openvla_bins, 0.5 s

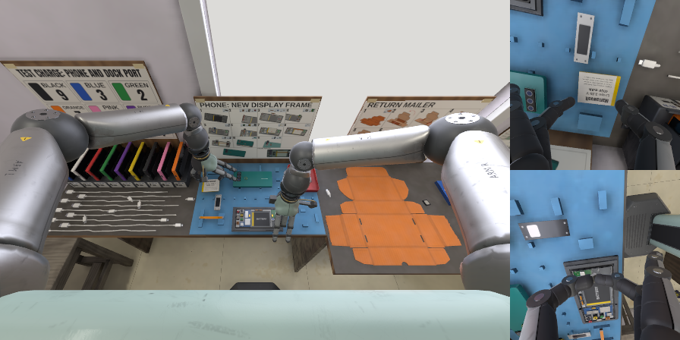R 94 171 719, -8 62 78, -4 78 -63, 1, tips 0 -11 128, 23 84 143, 0 8 131, -23 84 143. L -185 35 805, 1 59 81, -99 9 -5, 61, tips 0 40 145, 23 -103 129, 0 -38 147, -23 -103 129. Base. Head 0 54. Camera 722, 0 -59 -81

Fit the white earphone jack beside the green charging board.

121 138 139 125 120 126 0 128 128 128 128 128 128 128 128 128 128 127 128 128 128 128 128 128 128 123 128 128 128 128 128 128 128 128 128 128 128 128 128 128 128 128 128
